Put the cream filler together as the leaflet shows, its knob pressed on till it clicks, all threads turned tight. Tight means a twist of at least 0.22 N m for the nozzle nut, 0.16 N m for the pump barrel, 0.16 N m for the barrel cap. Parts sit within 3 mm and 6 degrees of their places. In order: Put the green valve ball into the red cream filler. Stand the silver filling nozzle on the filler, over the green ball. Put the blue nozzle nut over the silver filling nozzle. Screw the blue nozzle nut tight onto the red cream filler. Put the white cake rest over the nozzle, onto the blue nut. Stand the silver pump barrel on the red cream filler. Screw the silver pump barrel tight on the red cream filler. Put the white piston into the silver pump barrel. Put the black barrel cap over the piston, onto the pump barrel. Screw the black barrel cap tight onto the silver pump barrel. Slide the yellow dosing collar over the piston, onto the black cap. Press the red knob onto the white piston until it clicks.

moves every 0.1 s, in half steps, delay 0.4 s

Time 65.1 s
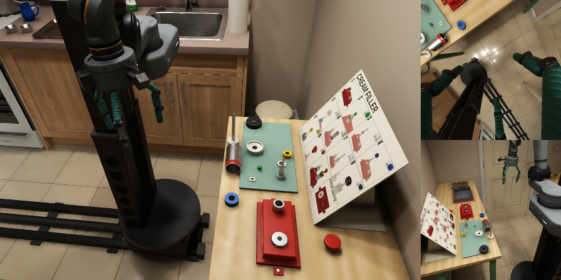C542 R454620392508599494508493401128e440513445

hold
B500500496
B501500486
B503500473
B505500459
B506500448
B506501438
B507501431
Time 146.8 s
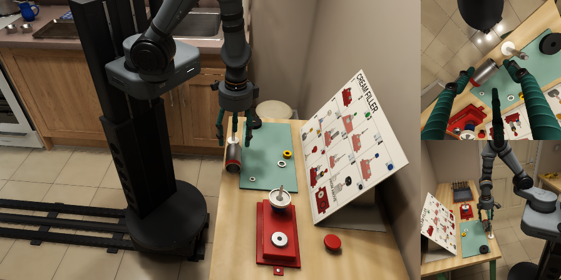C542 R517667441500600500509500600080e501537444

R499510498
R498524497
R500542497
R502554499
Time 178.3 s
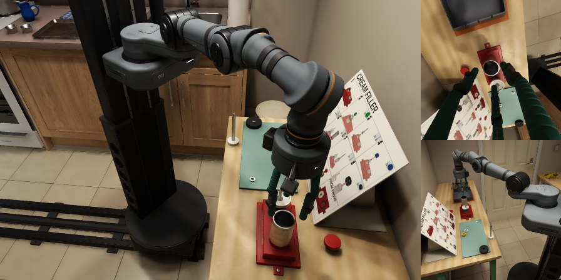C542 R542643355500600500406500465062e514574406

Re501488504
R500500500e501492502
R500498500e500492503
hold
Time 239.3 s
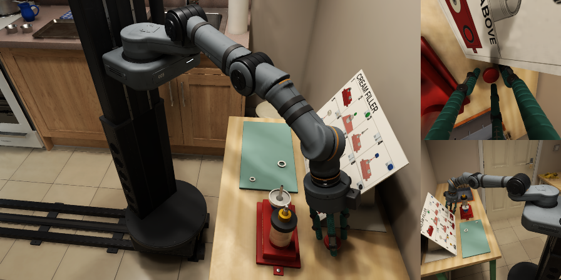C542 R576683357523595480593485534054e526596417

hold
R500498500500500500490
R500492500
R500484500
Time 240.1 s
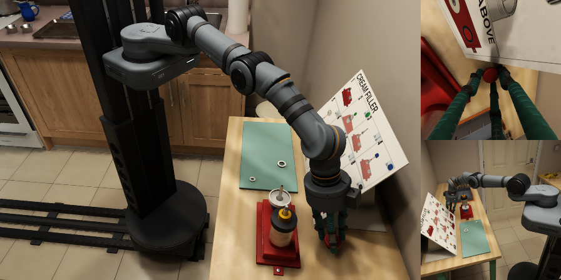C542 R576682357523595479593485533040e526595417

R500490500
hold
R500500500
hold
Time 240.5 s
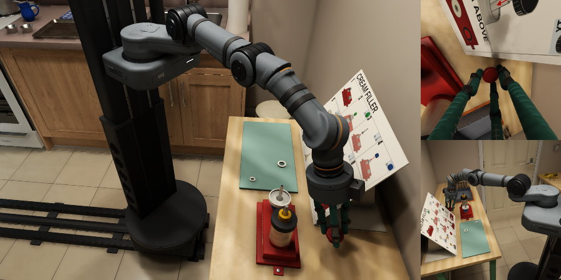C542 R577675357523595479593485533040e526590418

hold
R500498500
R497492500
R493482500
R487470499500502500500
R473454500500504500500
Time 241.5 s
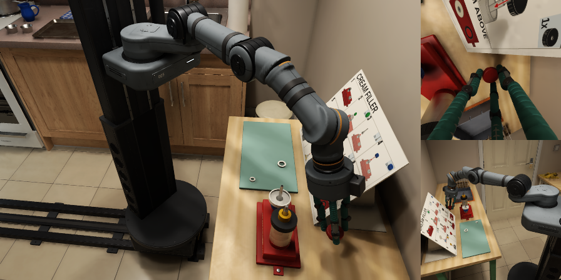C542 R575671357523595479593485533040e525586419

R433410499501514502500
R434410498502512503500
R439416497502512503500
R446430497501510502500
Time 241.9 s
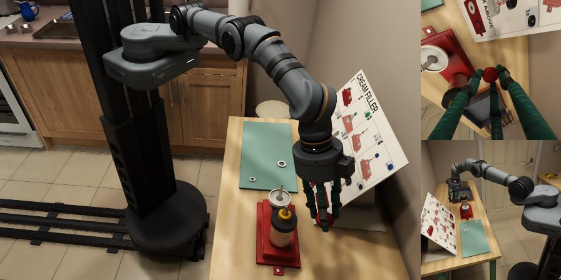C542 R564655356522595477595484527040e519574423

R454446498501508502500
R464470499
R474492499500504500500
R486510498
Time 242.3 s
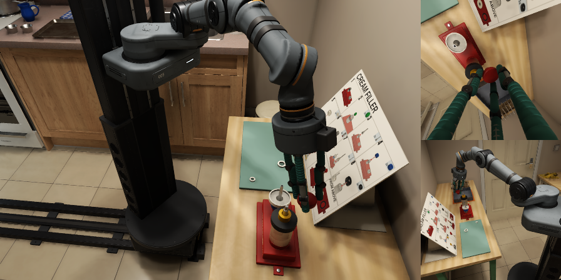C542 R551636356520595476597485519040e512559427

R494518499
R498518501
R500512500
hold
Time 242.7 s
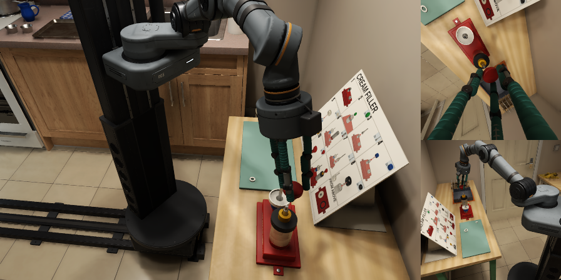C542 R542628355518595475598485514040e508554429

hold
hold
hold
hold
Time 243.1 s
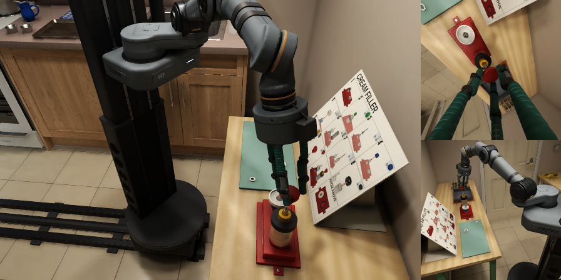C542 R542632355518595475598485514040e507555429

hold
R500512500e502516499
R498524501e502520496
R498528501
R500524500
R500520500
R499518498
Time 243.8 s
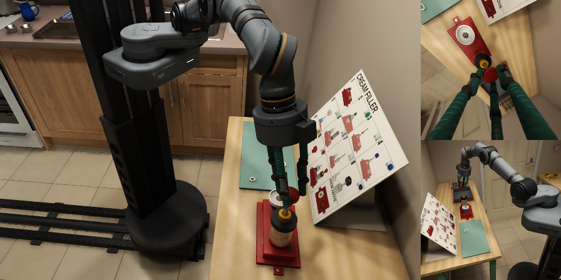C542 R542634355518595475598485514040e508556429

R499512498
hold
hold
R500506503
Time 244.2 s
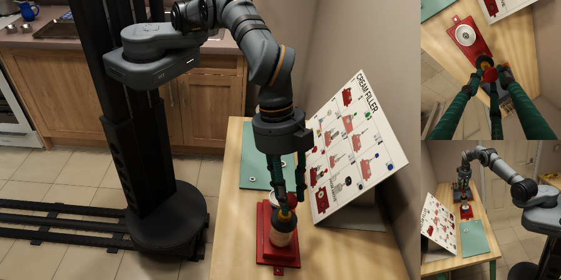C542 R542639355518595475598485514040e508559429

R501514502
R500520500
R500528500
R500534500
R501540502
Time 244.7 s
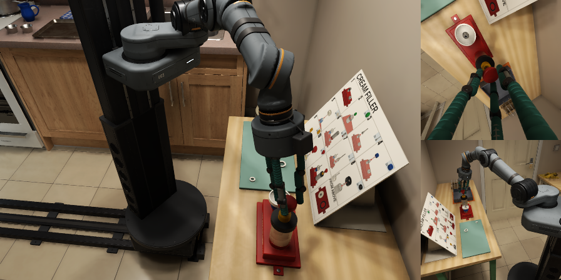C542 R541640355518595475598485514040e508560429

R500540500
R500540500
hold
hold
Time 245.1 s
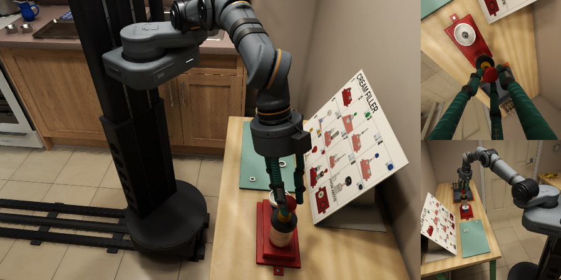C542 R541640355519594473598484514040e508560429

R500530500
R500518500
R500504500
R500488503
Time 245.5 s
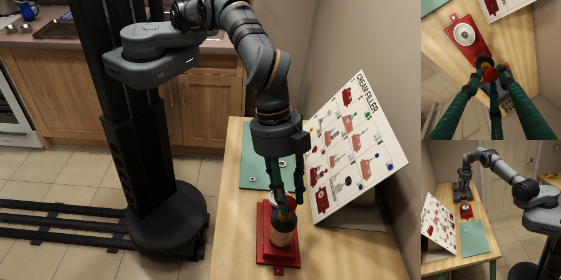C542 R541640355520594473598484514040e508561429

R500474503
R500466503
R498470504
R498478501
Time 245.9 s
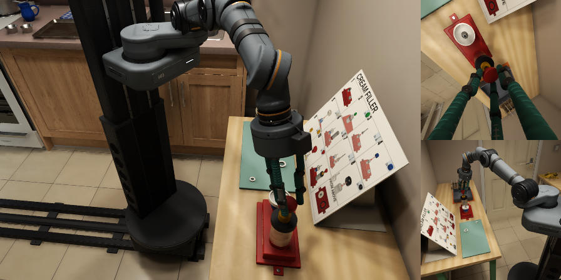C542 R542640355519594474598484514040e507560429

R498488501
hold
hold
R500508503
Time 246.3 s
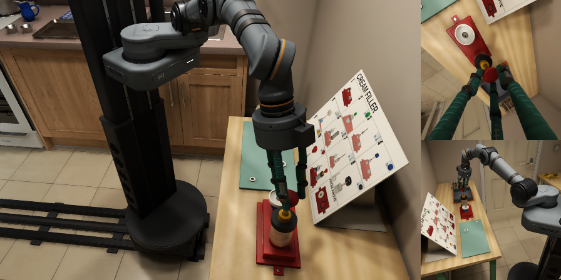C542 R542635355519595474598485514040e507557429

R500520503
R498528501
R498530501
R498526501
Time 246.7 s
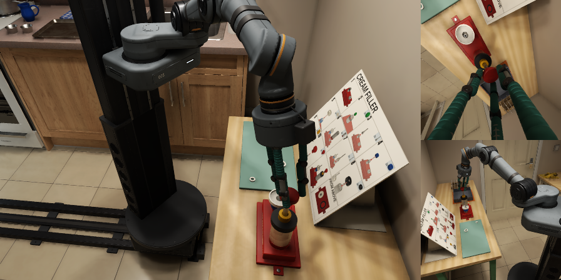C542 R542633355519595474598485514040e507556429

R498518501
hold
R500504503
hold
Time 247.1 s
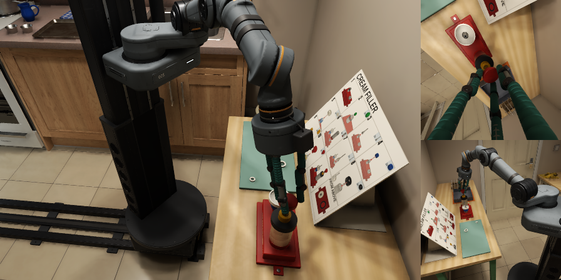C542 R542639355519595474598485514040e508558429

hold
R500504500501500502513
hold
hold
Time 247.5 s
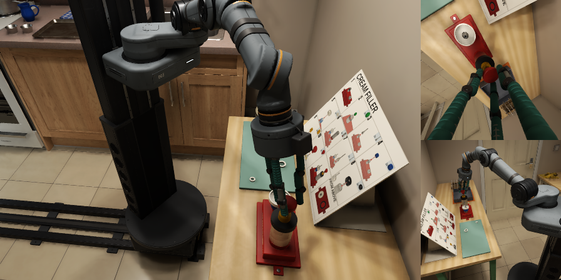C542 R542640355519595474598484514040e508559429

R500500500
hold
hold
hold
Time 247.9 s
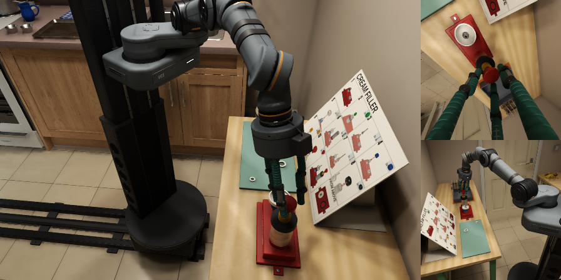C542 R541641355518595474598485514051e508560429

hold
R500496500
R500490503
R496478508
R489466513
R484448522499500498500e485470533
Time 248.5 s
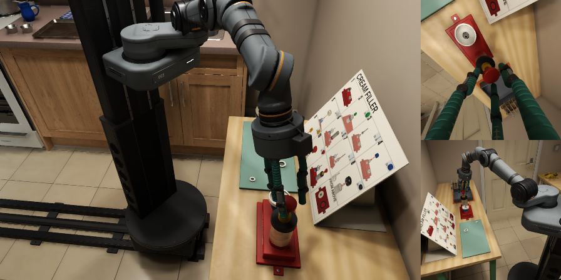C542 R541641355518595475598485514053e508560428

R476434532496500498520
R472430540495500496500
R470438544495500496500
R472454537496500498500
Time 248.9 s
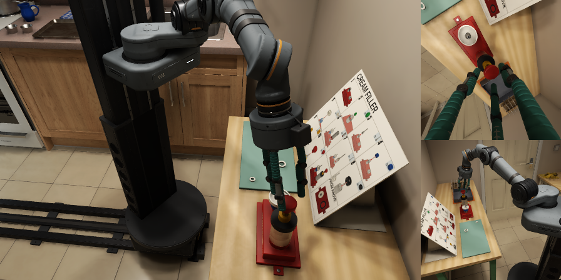C542 R540635357518595474598485514053e507556430

R478472531499500498500
R487488519
R494496509
R498500504
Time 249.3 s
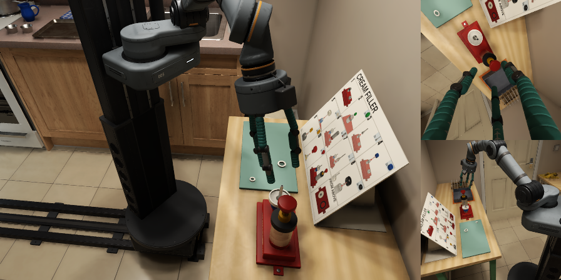C542 R534621366522593470597482515073e501547442

hold
hold
hold
hold
